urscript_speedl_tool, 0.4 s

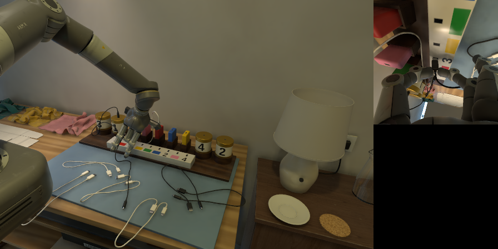R -231 533 920, -33 89 32, -34 20 -92, 9, tips 0 -18 158, 30 95 176, 0 14 162, -30 108 171. Base. Camera 627, 2 45 89, 100 -4 0

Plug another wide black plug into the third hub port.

speedl(in_tool([0.005, 0.007, 0.007, -0.01, 0.24, 0.00]), a=5)
rq_move(255)
set_thumb([0.000, 0.000, 0.000])
set_index([0.000, 0.000, 0.000])
set_middle([0.000, 0.000, 0.000])
set_ring([0.000, 0.000, 0.000])
set_base([0.000, 0.000, 0.000])
